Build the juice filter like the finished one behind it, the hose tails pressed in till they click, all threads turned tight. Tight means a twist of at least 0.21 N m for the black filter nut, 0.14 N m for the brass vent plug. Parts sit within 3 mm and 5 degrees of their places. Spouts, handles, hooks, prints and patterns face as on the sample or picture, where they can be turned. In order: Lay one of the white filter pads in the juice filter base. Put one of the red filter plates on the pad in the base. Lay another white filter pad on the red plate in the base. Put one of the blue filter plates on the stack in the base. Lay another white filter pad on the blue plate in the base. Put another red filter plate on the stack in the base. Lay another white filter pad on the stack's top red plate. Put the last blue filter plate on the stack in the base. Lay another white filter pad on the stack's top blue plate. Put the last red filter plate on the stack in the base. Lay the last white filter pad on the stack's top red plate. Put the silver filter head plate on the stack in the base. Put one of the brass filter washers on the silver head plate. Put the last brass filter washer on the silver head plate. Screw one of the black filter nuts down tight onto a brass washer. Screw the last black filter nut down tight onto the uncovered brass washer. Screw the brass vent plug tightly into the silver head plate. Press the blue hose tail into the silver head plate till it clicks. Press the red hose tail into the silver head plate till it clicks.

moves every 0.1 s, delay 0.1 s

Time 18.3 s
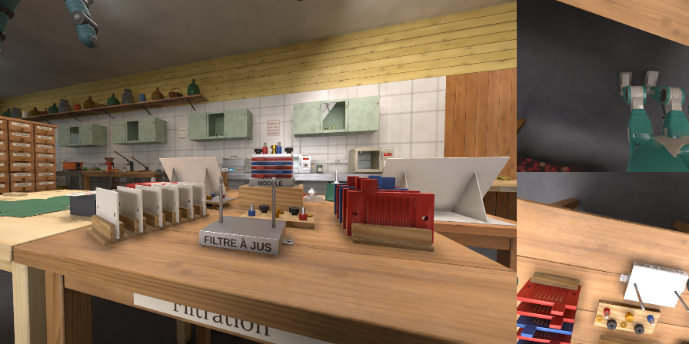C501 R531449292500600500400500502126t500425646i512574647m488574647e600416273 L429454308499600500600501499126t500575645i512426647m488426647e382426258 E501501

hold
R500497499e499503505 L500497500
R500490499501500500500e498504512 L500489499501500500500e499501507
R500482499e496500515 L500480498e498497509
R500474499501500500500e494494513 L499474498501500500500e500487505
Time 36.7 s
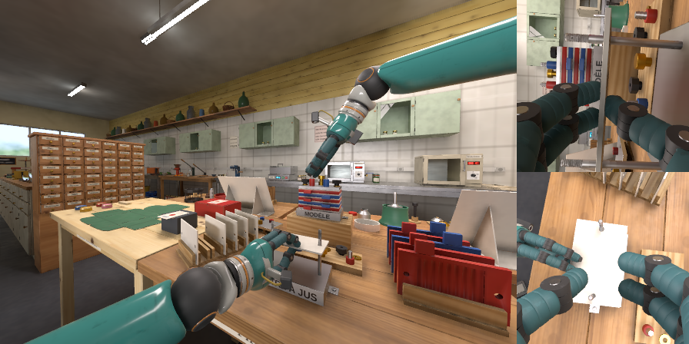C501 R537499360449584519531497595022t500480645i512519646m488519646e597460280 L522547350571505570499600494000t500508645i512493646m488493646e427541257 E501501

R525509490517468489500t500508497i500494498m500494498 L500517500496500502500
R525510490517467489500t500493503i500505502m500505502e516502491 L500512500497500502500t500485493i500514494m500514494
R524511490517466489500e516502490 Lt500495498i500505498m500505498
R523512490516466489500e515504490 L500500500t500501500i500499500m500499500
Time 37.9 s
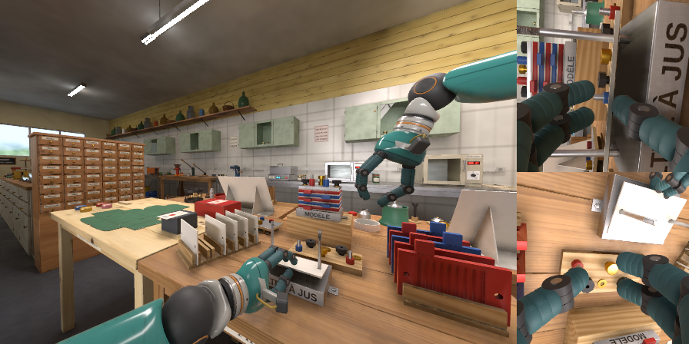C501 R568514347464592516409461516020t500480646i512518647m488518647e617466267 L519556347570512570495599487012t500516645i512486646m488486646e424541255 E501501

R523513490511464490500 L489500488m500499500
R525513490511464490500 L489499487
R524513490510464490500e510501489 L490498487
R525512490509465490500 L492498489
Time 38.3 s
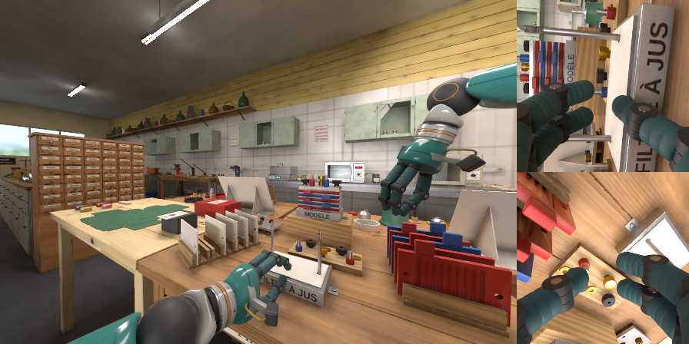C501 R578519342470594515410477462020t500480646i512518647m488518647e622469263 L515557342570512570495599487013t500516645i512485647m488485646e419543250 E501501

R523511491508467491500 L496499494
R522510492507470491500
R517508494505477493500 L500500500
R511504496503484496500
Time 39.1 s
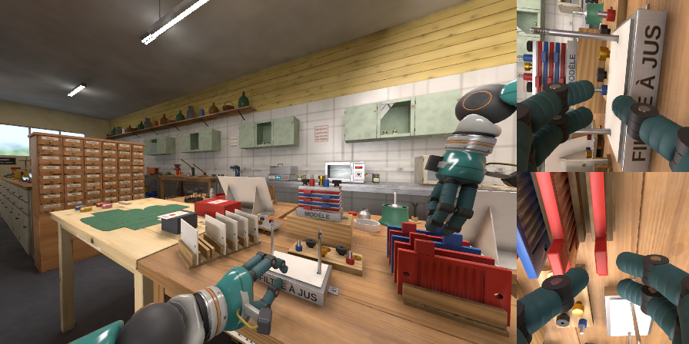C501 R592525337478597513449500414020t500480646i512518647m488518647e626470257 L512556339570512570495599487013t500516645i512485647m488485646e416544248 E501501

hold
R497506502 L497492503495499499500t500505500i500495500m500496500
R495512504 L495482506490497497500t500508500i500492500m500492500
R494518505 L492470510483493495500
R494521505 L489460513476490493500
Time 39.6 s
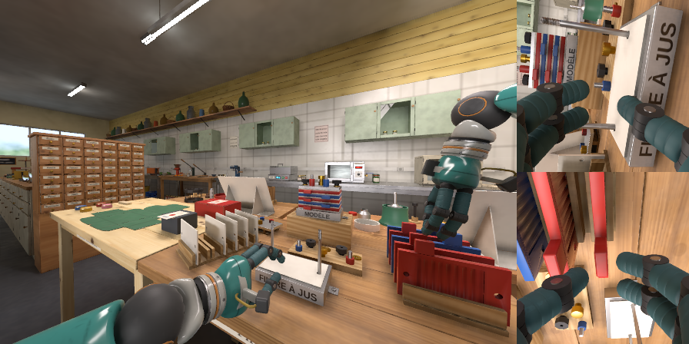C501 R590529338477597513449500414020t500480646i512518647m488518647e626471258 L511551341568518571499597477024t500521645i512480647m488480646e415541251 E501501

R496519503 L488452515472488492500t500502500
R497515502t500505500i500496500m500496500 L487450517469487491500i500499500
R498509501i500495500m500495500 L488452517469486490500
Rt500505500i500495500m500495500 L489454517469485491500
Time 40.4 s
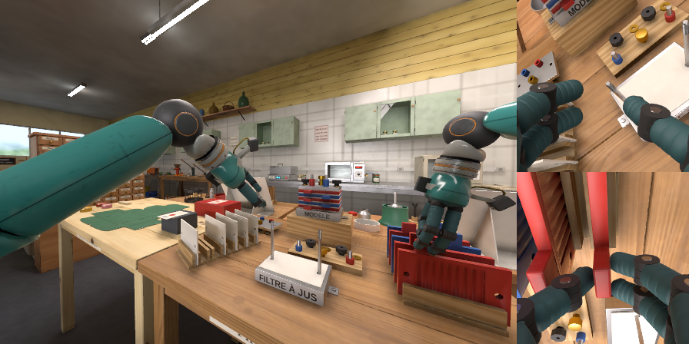C501 R588536340478597513449500414009t500486646i512513647m488513647e624475260 L501514355550562560544542420030t500524645i512477647m488477647e422518277 E501501

R500494500t500527484i500479489m500479489e500493500 L494467517470483494500
R500487500t500536475i500472484m500472484 L495470517471483494500
R500478500 L497474514473485495500
R500475500i500472484m500472485 L498479512476487496500
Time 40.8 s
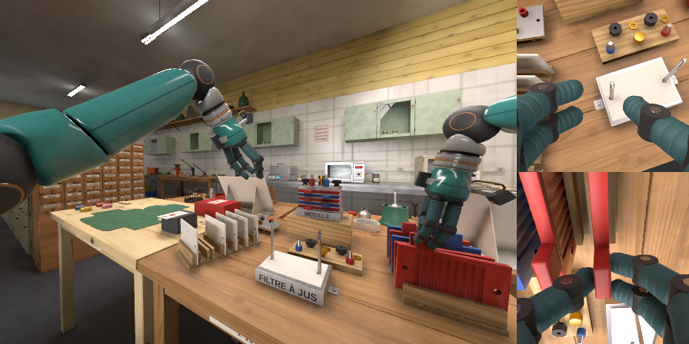C501 R588534340478597513449500414005t500488645i512511646m488511646e624473260 L499502361545578543563506423030t500524645i512477647m488477647e435498288 E501501

R500476500t500534477 L498485510482490497500
R500482500 L499491507488493498500
R500491500 L499497504494496500500
hold
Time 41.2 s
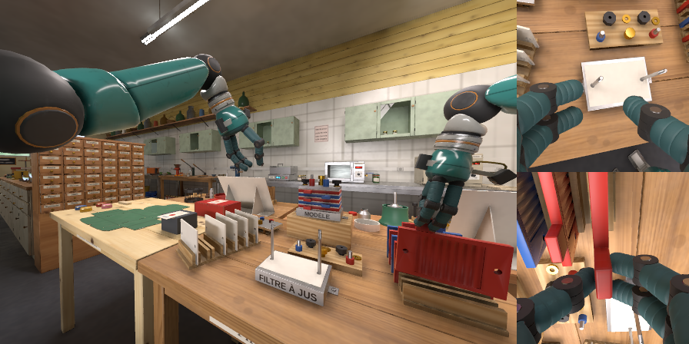C501 R588524340478597513449500414005t500489644i512511646m488511646e624470260 L499496365544587525574481435030t500524645i512477647m488477647e444481292 E501501

L499500501500500500500
R499499500
hold
hold
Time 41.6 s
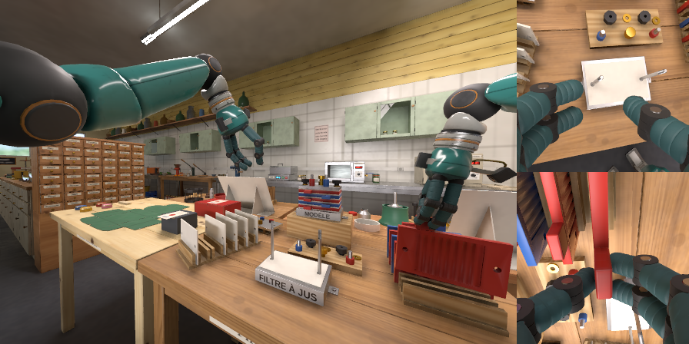C501 R588524340478597513449500414005t500489644i512511646m488511646e624469260 L498495365543587524574481436030t500524645i512477647m488477647e445480292 E501501

hold
R496494499504500499500
R490486497508500498500
R482477495514500497500 L500500499
R473473494520499495500
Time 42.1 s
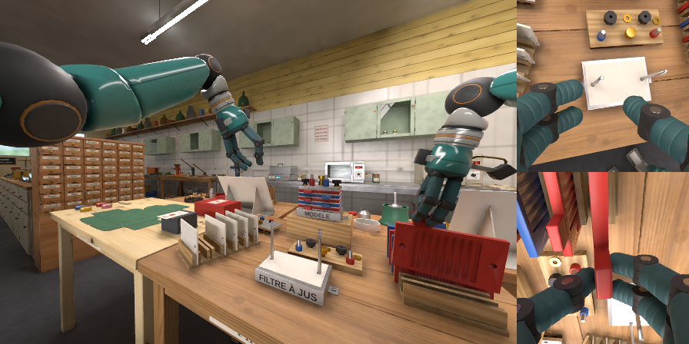C501 R586521339479596519449505414005t500489644i512511646m488511646e626468258 L498495365543587524574481436030t500524645i512477647m488477647e445480292 E501501

R465475494523498492500
R459480494524498490500
R455488496523499488500
R451495497523499486500
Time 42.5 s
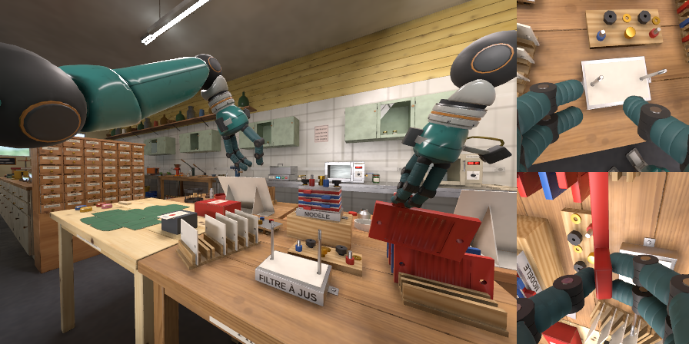C501 R573511338488587548453538420005t500489644i512511646m488511646e629464252 L498495365543587524574481436030t500524645i512477647m488477647e445480292 E501501

R450501499523500485500e476509533
R451506502523501485500
R450510504523502484500
R450514506522503484500
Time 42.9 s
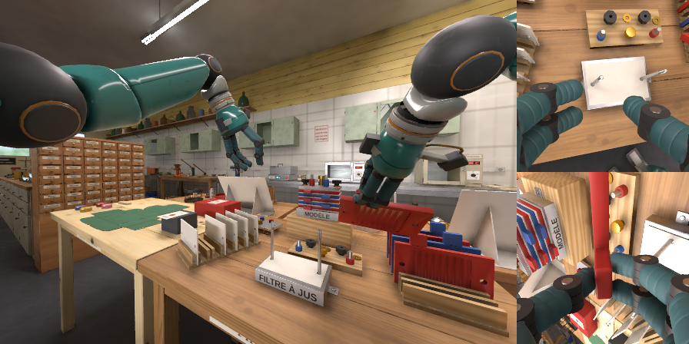C501 R552510337504567574465571438005t500489644i512511646m488511646e619468265 L498496365543587524574481436030t500524645i512477647m488477647e445480292 E501501

R449517508523503485500
R450520510523503486500
R452523512523503486500
R453524514523503486500t500533478i500471483m500472484
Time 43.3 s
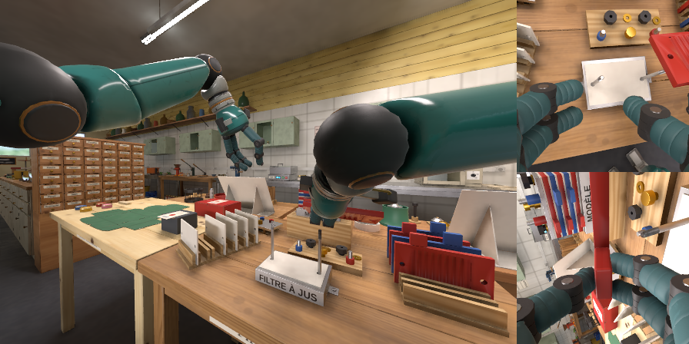C501 R531517341520537591481592466005t500489644i512511646m488511646e594481283 L498496365543587524574481436030t500524645i512477647m488477647e445480292 E501501

R456524515521502488500
R461522514519501490500
R472516511514500492500
R482511508509500495500
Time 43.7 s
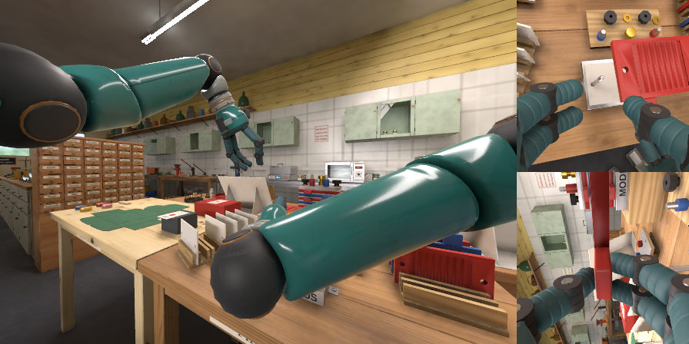C501 R513526347527503596497600497005t500489644i512511646m488511646e566495287 L498496365543587524574481436030t500524645i512477647m488477647e445480292 E501501

R492506505505500497500
R497503502e493500500
hold
hold
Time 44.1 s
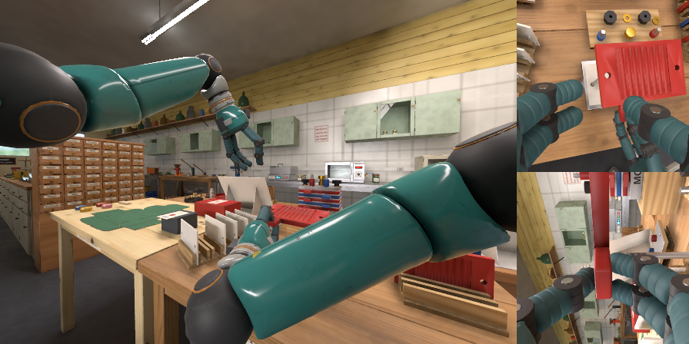C501 R508529349527493596502600507005t500489644i512511646m488511646e558498286 L498496365543587524574481436030t500524645i512477647m488477647e445480292 E501501

hold
R500502500497500501500
R499504501494501501500
R499505501493501501500
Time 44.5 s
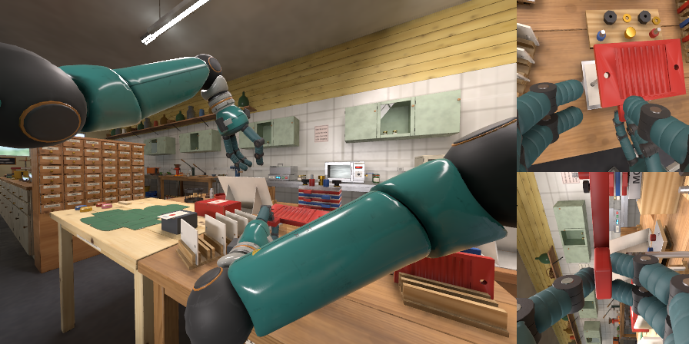C501 R507530349527495596501600505005t500489644i512511646m488511646e559498287 L498496365543587524574481436030t500524645i512477647m488477647e445480292 E501501

R499505501494501502500
R500503501496500501500
hold
R500500500500500500500
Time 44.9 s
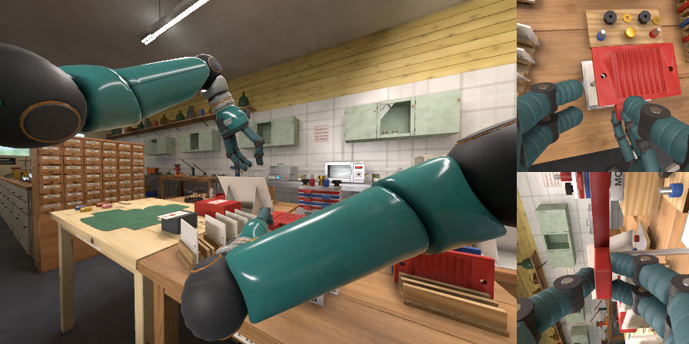C501 R507532349528504596499600496005t500489644i512511646m488511646e559498287 L498496365543587524574481436030t500524645i512477647m488477647e445480292 E501501

hold
hold
hold
R500502500
R500504500
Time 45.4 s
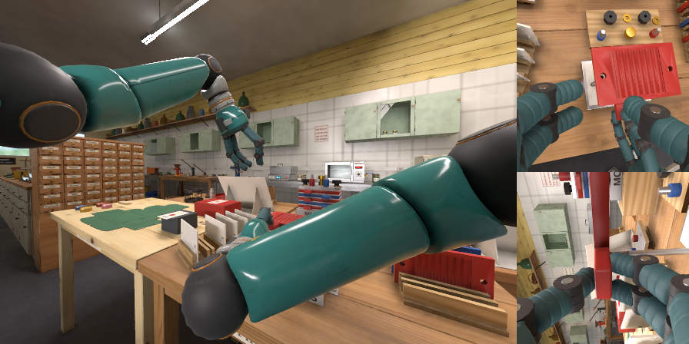C501 R507532349528504596499600496005t500489644i512511646m488511646e559498287 L498496365543587524574481436030t500524645i512477647m488477647e445480292 E501501

R500506499
R500505500500501500500
R500504500
hold
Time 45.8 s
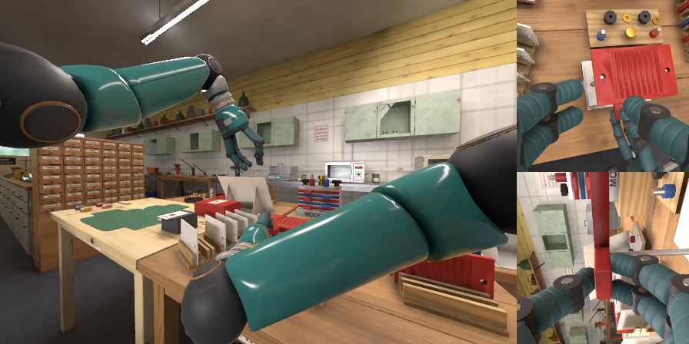C501 R507534350529504596499600496005t500489644i512511646m488511646e559499286 L498496365543587524574481436030t500524645i512477647m488477647e445480292 E501501

hold
hold
R500506500499500500500
R500512500
R500520500498499501500
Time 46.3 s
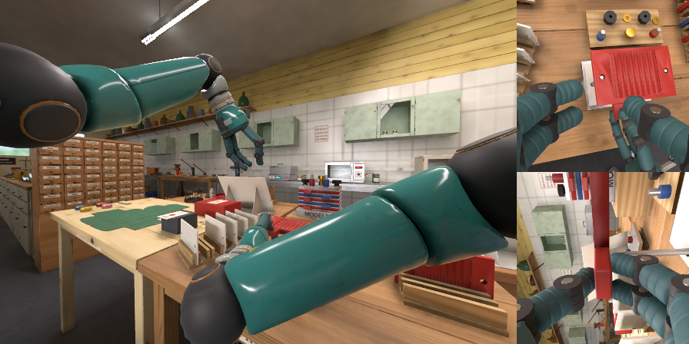C501 R507536349529505596498600495005t500489644i512511646m488511646e558500286 L498496365543587524574481436030t500524645i512477647m488477647e445480292 E501501

R500525500497499501500
R500528500497500501500
R500528500497500501500t500533479i500470483
R500524500497500501500
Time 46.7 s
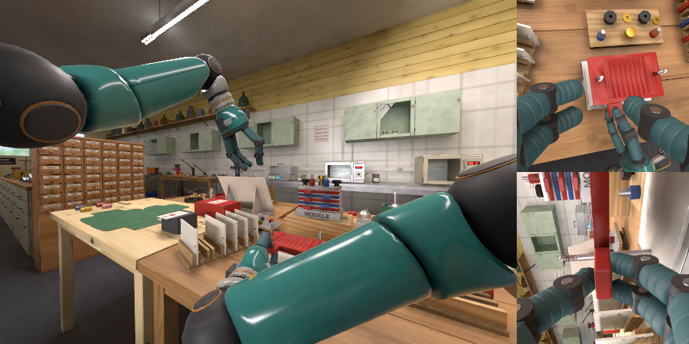C501 R507546349528509595497600491005t500489644i512511646m488511646e557505284 L498496365543587524574481436030t500524645i512477647m488477647e445480292 E501501

R500518500498500501500
R500514500499499501500
R500511500499499501500t500526486i500477488m500478489
Rt500509496i500492497m500492497
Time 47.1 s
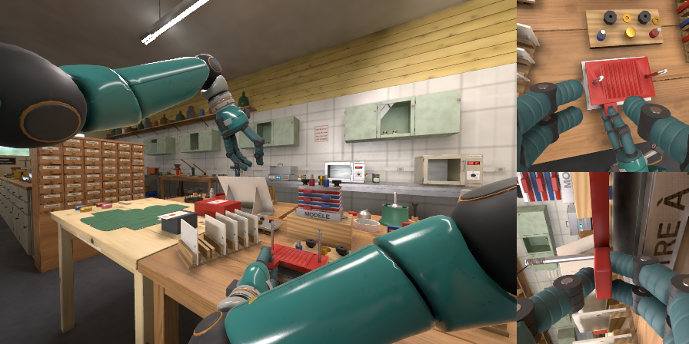C501 R507555349527513595495599488005t500489645i512511646m488511646e556510282 L498496365543587524574481436030t500524645i512477647m488477647e445480292 E501501

R500499500t500499500i500501500m500501500
Rt500498500i500502500m500502500
R501498499t500498500i500503500m500503500
R500500496t500497500i500503500m500504500
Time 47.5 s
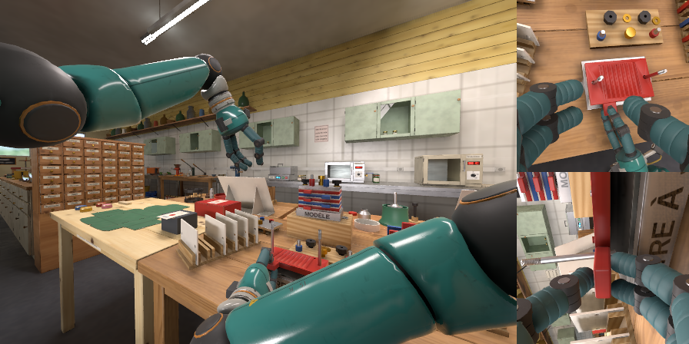C501 R507555349527513595494599488010t500486645i512513647m488513647e556510281 L498496365543587524574481436030t500524645i512477647m488477647e445480292 E501501

R498503493t500495500i500506500m500506500
R496504490
R496502488t500497500m500502500
R495500485i500500499
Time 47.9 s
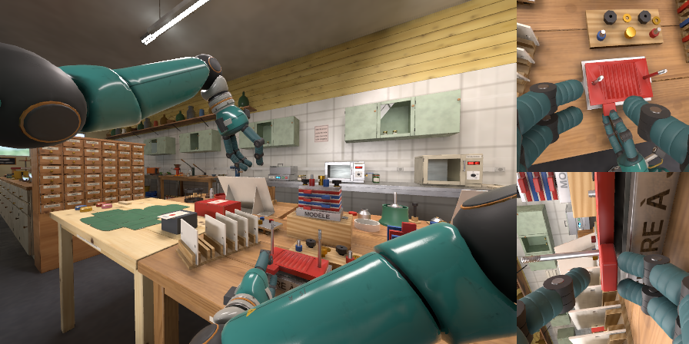C501 R506556346527513595494599488021t500481645i512520647m488519647e556511281 L498496365543587524574481436030t500524645i512477647m488477647e445480292 E501501

R494499484t500499500e496499500
R493496483i500499500
R493492483
R495484486
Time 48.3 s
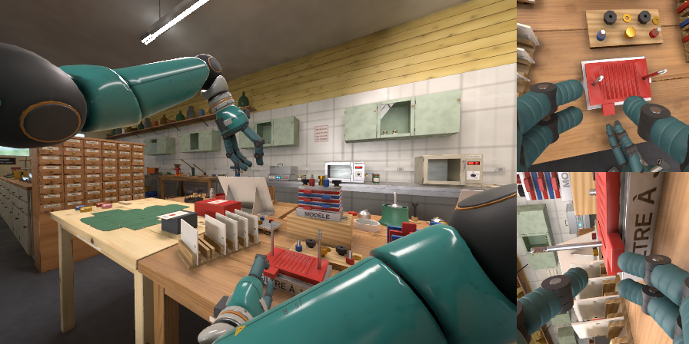C501 R504555339527513595494599488022t500480645i512519646m488519647e554511281 L498496365543587524574481436030t500524645i512477647m488477647e445480292 E501501

R497474492
R498462497
R499455499500501500500
R500454501
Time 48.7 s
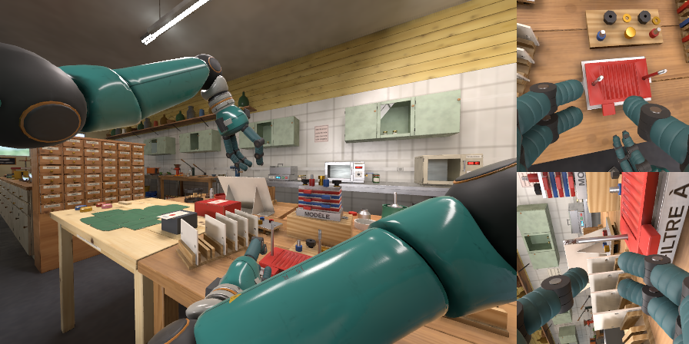C501 R502542336527513595495599488022t500480645i512519647m488519647e556506283 L498496365543587524574481436030t500524645i512477647m488477647e445480292 E501501

R500459501
R500469500500500500500
R500479500
R500490500
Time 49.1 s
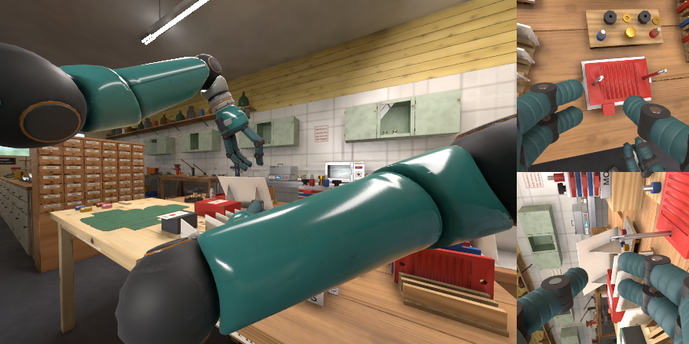C501 R502528336528514595494599487022t500480645i512519647m488519647e558497287 L498496365543587524574481436030t500524645i512477647m488477647e445480292 E501501

hold
hold
B501500499
B504499491
B510496475
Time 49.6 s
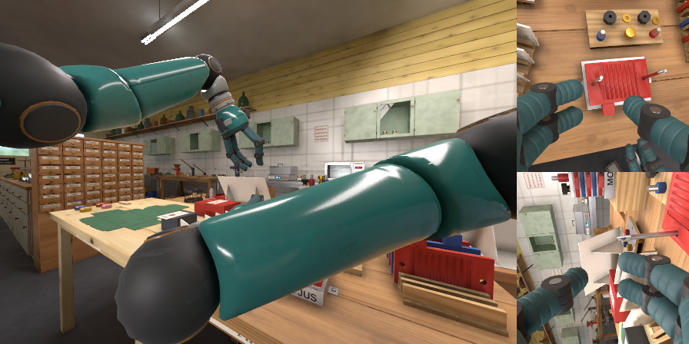C501 R502525336528513595494599488022t500480645i512519647m488519647e559496287 L498496365543587524574481436030t500524645i512477647m488477647e444480292 E501501

B517493457
B523490444
B526488436
B527488433
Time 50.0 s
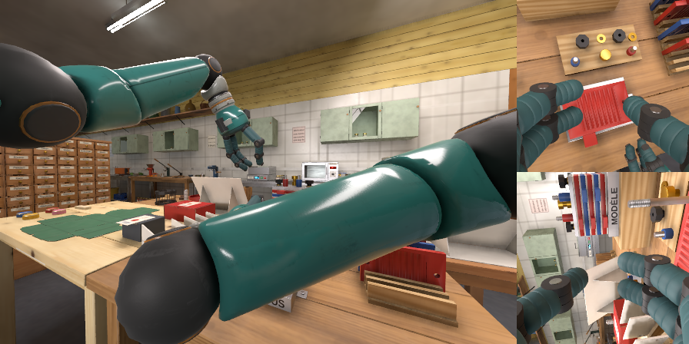C501 R503525336528514595495599488022t500480645i512519647m488519647e556496287 L498496365543587524574481436030t500524645i512477647m488477647e442480289 E501501

B526489436
B522491445
B517493459
B510496475
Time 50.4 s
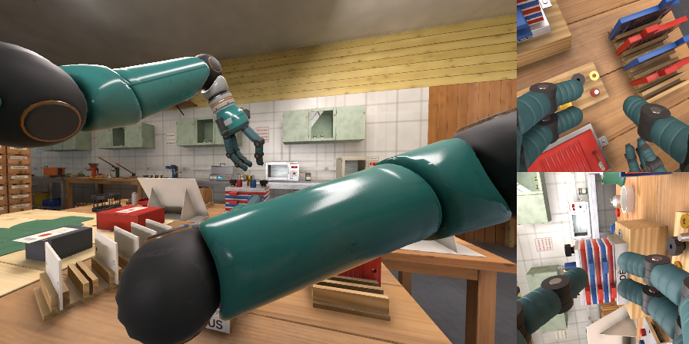C501 R502525336527514595494599487022t500480645i512519647m488519647e557495287 L498496365543587524574481436030t500524645i512477647m488477647e443480290 E501501

hold
hold
hold
hold
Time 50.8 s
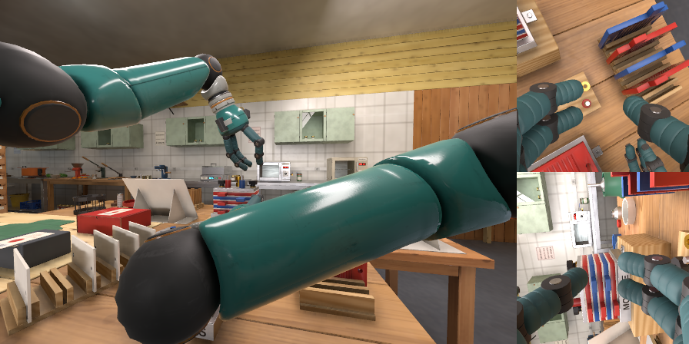C501 R502525336527513595495599488022t500480645i512519647m488519647e559496287 L498495365543587524574481436030t500524645i512477647m488477647e445480292 E501501

hold
hold
hold
R500498498498497499500t500497500i500502500m500503500 L493503500501503502500t500498500i500502500m500502500
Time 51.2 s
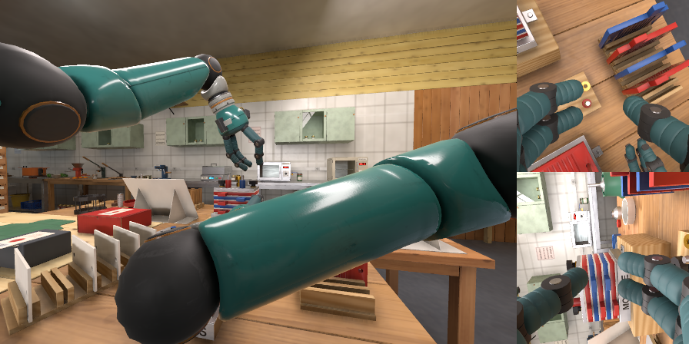C501 R502525336528514595494599487022t500480645i512519647m488519647e559496287 L498496365543587524574481436030t500524645i512477647m488477647e445480292 E501501

R500496497494493498500t500496500i500504500m500504500 L484507501503506505500t500495500i500505500m500505500
R500493495490487496500 L472512501505511509500
R499490493486483495500i500502500 L463515501507515513500t500495500i500505500m500505500
R498486492484480496500 L456519500507517515500t500496499i500503499m500503499
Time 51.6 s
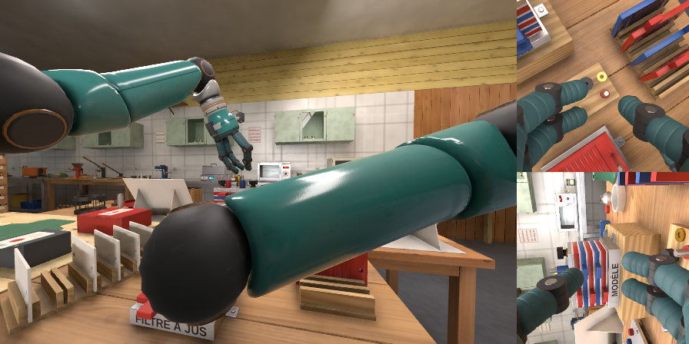C501 R502523334515523596501597477029t500476645i512523647m488522647e564492288 L490499365538589524567492426021t500520645i512481647m488481647e441481292 E501501

R496484491483479496500 L453519499506518515500t500487495i500510497m500510497
R495482491481480497500 L452520498505518515500t500496499i500503499m500503499
R494479492480481498500 L452520497504517515500t500491497i500507498m500507498
R492475492479481499500 L451520496503517516500t500506503i500496502m500496502
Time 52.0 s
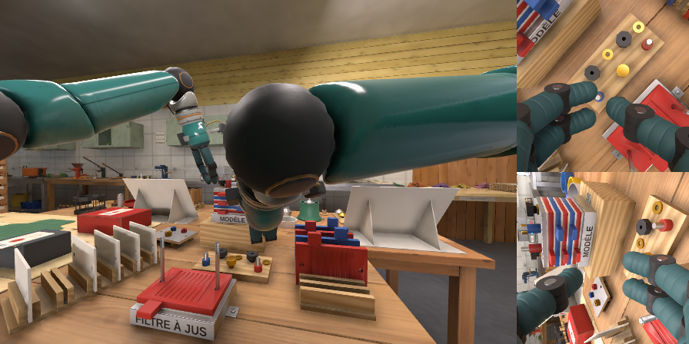C501 R500517330489547587517588455029t500476645i512523647m488523647e579480288 L469507365525594524545511411006t500511643i512488645m488488645e429485290 E501501

R490471493479483499500 L451519495502517516500m500496502
R486463494477487499500 L451519494501517515500
R482457494476491498500 L451519493500517514500
R478452495477497496500 L451519493499517514500
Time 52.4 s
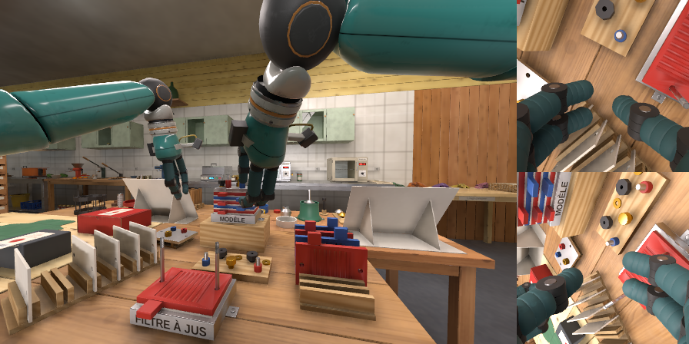C501 R494503327473572564530569435029t500476645i512523647m488523647e586465286 L448516362509597523517521404014t500516645i512484647m488485647e417488287 E501501

R475450496479502493500 L451519492498518515500
R475453498484506491500 L452518492497518514500
R478458499488509490500 L452518491497518514500
R484468499492509491500 L451518490496518513500e475499486
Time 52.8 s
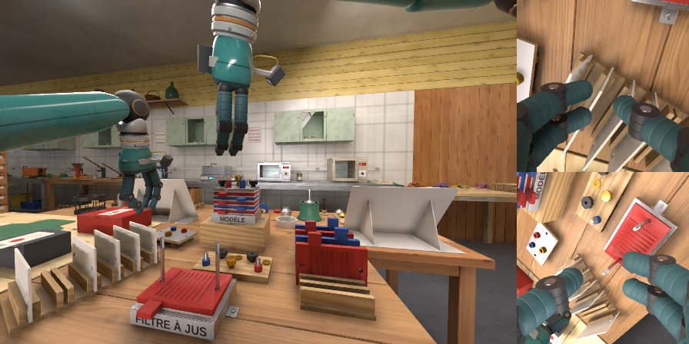C501 R485483325484589543533546418029t500476645i512523647m488523647e570449286 L427524359495598519487518403015t500517646i512484647m488484647e407490282 E501501

R489478500496507494500 L452517490495518513500e476497486
R495489501498504497500 L455515490494518512500
L460514491494517510500
L469510493495513507500
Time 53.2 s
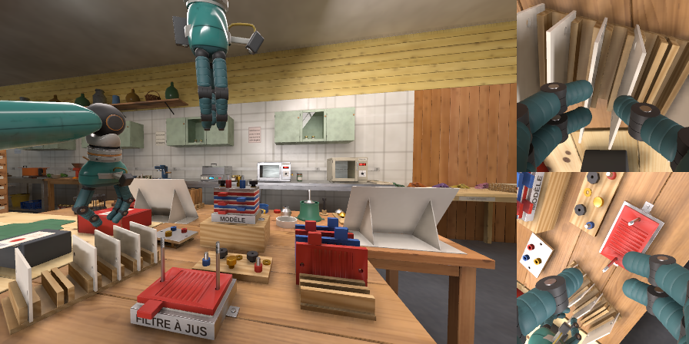C501 R481475325495592538530537412029t500476645i512523647m488523647e555441284 L406531354482597515459506409015t500517646i512484647m488484647e397490276 E501501

L480507495497508505500
L491503497499504503500
L497502499
hold
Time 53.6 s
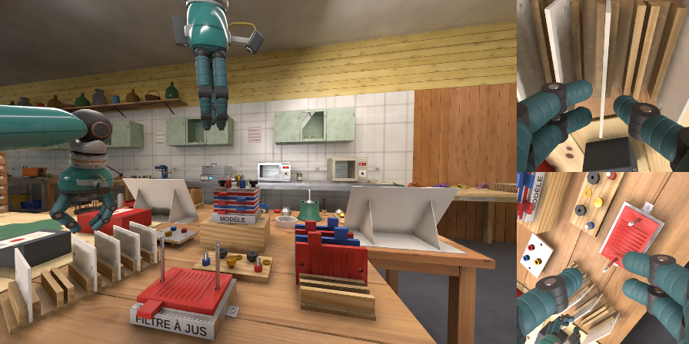C501 R481475325495592538530538412029t500476645i512523647m488523647e554441284 L398533352478597514449500414015t500517646i512484647m488484647e393490273 E501501

hold
hold
L496500502
L492501503
L491502504
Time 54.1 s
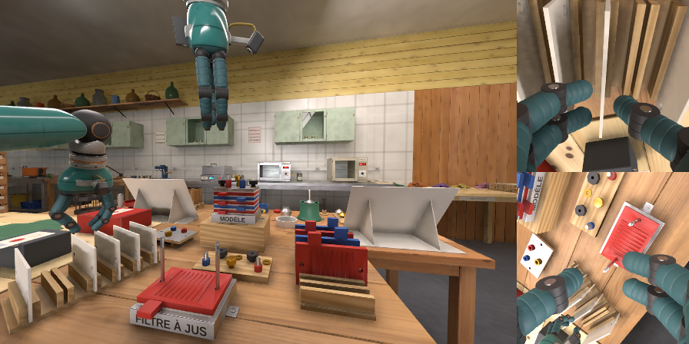C501 R481475325495592538530538412029t500476645i512523647m488523647e554441284 L398533353478597513449500414015t500517646i512484647m488484647e393490273 E501501

L491502503500499500500
L495501502
L498500501
hold
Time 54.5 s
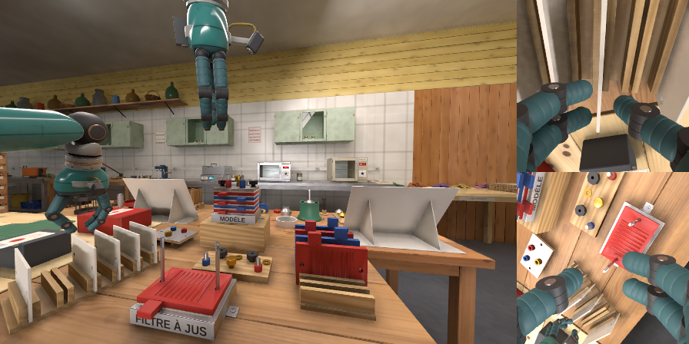C501 R481475325495592538530538412029t500476645i512523647m488523647e555441284 L394534354478597513450500414015t500517646i512484647m488484647e393489274 E501501

hold
L498506501t500499500i500501500m500501500
L497513502
L496519503
L496521503
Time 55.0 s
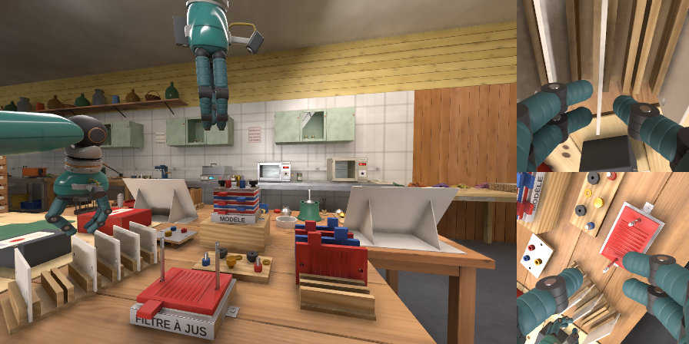C501 R481475325495592538530538412029t500476645i512523647m488523647e554441284 L394537354478597513450500414014t500516646i512485647m488485647e394490274 E501501

L496519503
L496515502
L498508501500500500500
hold
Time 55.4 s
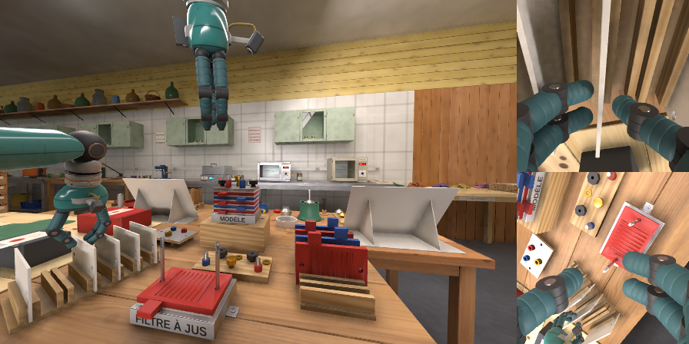C501 R481475325495592538530538412029t500476645i512523647m488523647e554441284 L392544355478597513450500414013t500516645i512485647m488485647e395493274 E501501

hold
Lt500496500i500504500m500504500
Lt500495500i500505500m500505500
Lt500495500i500505500m500505500
Lt500495500i500505500m500505500
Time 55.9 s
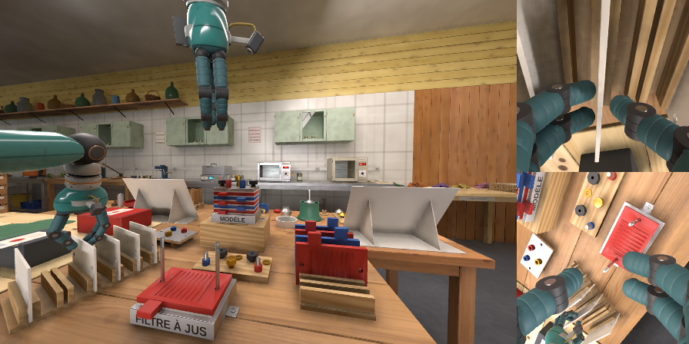C501 R481475325495592538530538412029t500476645i512523647m488523647e554441284 L392545355478597513450500414008t500513646i512488647m488488647e395493274 E501501

Lt500495500i500505500m500505500
Lt500497500i500506500m500505500
Lt500495498i500504498m500504498
Lt500487493i500510495m500510495
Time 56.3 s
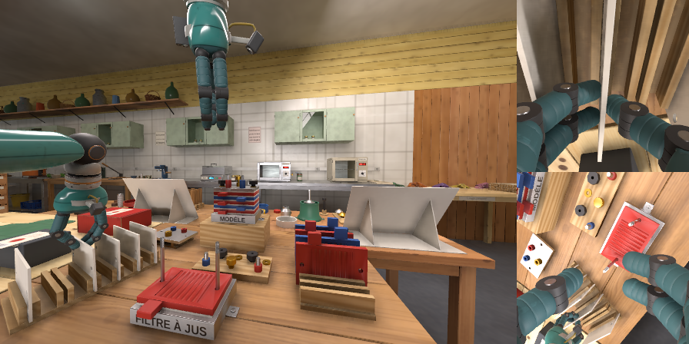C501 R481475325495592538530538412029t500476645i512523647m488523647e554441284 L392545355478597513450500414001t500510646i512492648m488492647e395493274 E501501

Lt500479487i500516491m500515491
Lt500478487i500517491m500517491
L500499500t500478487i500518491
L500494500m500517492
L500487500
